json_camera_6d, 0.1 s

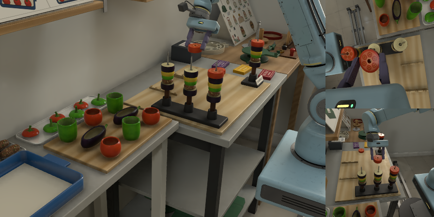R 89 -215 1287, -34 93 -12, -85 -25 47, 46. Camera 636, 2 -90 -45
{"arm": {"position": [0.089, -0.215, 1.287], "rotation": [-0.408, -0.256, -0.876, -0.847, -0.250, 0.468], "gripper": 0.046}}

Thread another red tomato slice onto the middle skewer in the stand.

{"arm": {"position": [0.081, -0.207, 1.270], "rotation": [-0.407, -0.256, -0.877, -0.848, -0.250, 0.467], "gripper": 0.045}}
